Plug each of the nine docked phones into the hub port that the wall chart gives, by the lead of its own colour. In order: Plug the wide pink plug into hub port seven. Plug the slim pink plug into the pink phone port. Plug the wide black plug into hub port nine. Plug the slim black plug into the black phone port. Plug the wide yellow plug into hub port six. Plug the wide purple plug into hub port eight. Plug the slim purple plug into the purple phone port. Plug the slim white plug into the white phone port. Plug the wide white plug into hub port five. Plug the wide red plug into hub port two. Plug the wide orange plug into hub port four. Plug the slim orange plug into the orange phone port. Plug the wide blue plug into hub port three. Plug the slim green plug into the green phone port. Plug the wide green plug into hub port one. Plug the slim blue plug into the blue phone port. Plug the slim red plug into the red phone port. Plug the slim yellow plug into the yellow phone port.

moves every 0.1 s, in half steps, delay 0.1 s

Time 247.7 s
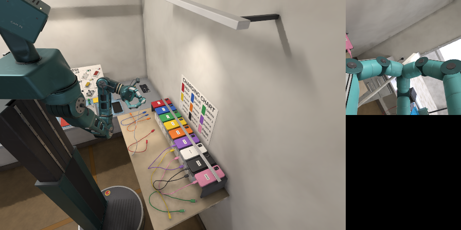C542 R469632423576504435445450433000t500491638i505503635m492505638e411677414

R512510499
R509506500
hold
R501500498
hold
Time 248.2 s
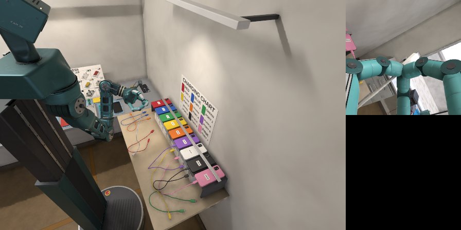C542 R472634422576505435446450432000t500491638i505503635m492505638e412677412

hold
hold
hold
hold
hold
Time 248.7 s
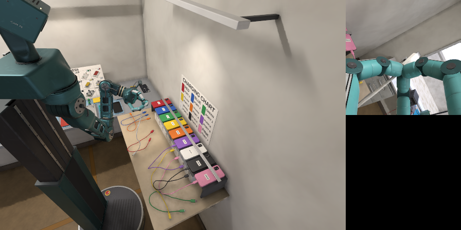C542 R471634422576505436446450432000t500491638i505503635m492505638e412677412

hold
hold
hold
hold
hold
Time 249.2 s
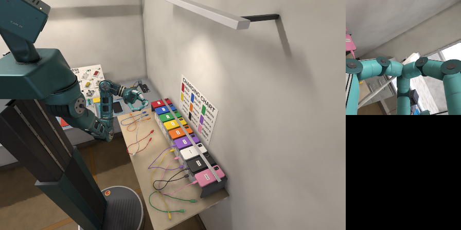C542 R471634422576505436446450432000t500491638i505503635m492505638e412677412

hold
hold
R496488505497502497500
R489474510494506493500
R480458519490510489500
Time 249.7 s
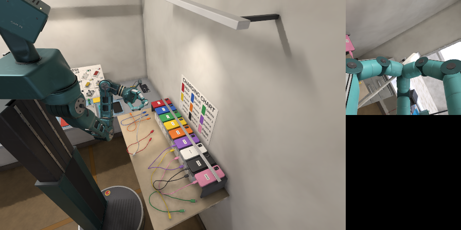C542 R471632423576503435444450434000t500491638i505503635m492505638e411677413

R478444525488512488500
R495446526491508491500
R514462522497504497500
R524498515502502501500
R524530511506498505500
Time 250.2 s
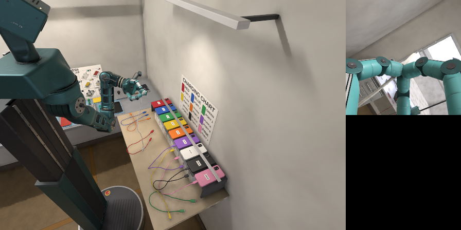C542 R469620429570494429436450441000t500491638i505503635m492505638e412671424

R514546508509494509500
R504548511510494511500
R499544513510492511500
R497538512510492511500
R498530510508492510500
